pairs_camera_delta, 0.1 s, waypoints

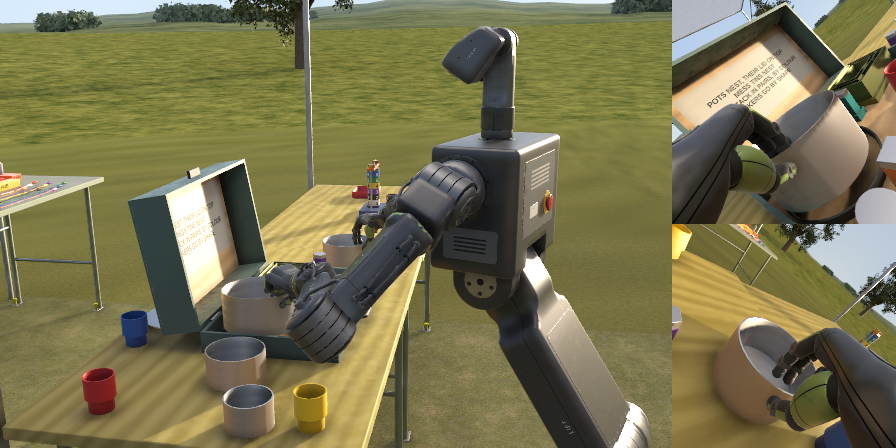R 80 62 2149, -20 82 54, -51 -56 65, 20, tips 15 29 124, 24 64 125, 6 65 125, -10 40 66, -22 39 60. L -122 176 1557, -29 70 66, 46 70 -54, 0, tips 14 -42 124, 23 -57 125, 4 -55 125, -10 -43 56, -22 -42 51. Base. Camera 668, -2 -97 -24

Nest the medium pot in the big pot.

R: position x=+0 y=+12 z=+3 rotation rx=-0.1 ry=-0.7 rz=-0.2 grip=-16 thumb thumb_x=+0 thumb_y=+8 thumb_z=+0 index index_x=+0 index_y=-9 index_z=+0 middle middle_x=+0 middle_y=-9 middle_z=+0 ring ring_x=+0 ring_y=+0 ring_z=+0 little little_x=+0 little_y=-1 little_z=+0 | L: position x=-1 y=+19 z=+1 rotation rx=+3.0 ry=-0.5 rz=+1.6 thumb thumb_x=+5 thumb_y=-18 thumb_z=-7 index index_x=-2 index_y=+11 index_z=-4 middle middle_x=+1 middle_y=+13 middle_z=-8 ring ring_x=+0 ring_y=+0 ring_z=+0 little little_x=+0 little_y=+0 little_z=+0 | base forward=+0 left=+0 turn_left=+0.0
